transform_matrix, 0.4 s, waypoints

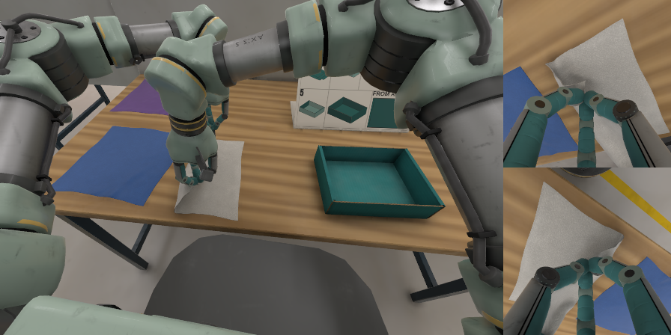R 368 180 910, 0 11 -99, -8 99 11, 0, tips 0 -4 147, 7 5 147, -8 2 147. L 569 199 907, 0 8 -100, 8 -99 -8, 0, tips 0 4 148, 10 -7 147, -6 -5 147. Base. Head 9 49. Camera 103 14 1273, 65 10 -75, 15 -99 0
right matrix: -0.997 -0.083 0.000 0.368 -0.082 0.990 0.114 0.180 -0.010 0.114 -0.993 0.910; gripper: 0.000; thumb: 0.000 -0.004 0.147; index: 0.007 0.005 0.147; middle: -0.008 0.002 0.147
left matrix: 0.996 0.085 0.001 0.569 0.084 -0.993 0.078 0.199 0.008 -0.078 -0.997 0.907; gripper: 0.000; thumb: 0.000 0.004 0.148; index: 0.010 -0.007 0.147; middle: -0.006 -0.005 0.147
base: 0.000 0.000 0.000
head: 0.149 0.849

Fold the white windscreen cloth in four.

right matrix: -0.997 -0.083 -0.002 0.369 -0.083 0.994 0.067 0.146 -0.004 0.067 -0.998 0.884; gripper: 0.002; thumb: 0.000 0.008 0.141; index: -0.008 -0.005 0.137; middle: 0.007 -0.004 0.138
left matrix: 0.996 0.085 0.002 0.570 0.085 -0.995 0.053 0.169 0.007 -0.053 -0.999 0.881; thumb: 0.000 -0.011 0.140; index: -0.005 0.003 0.138; middle: 0.008 0.005 0.137
head: 0.152 0.850
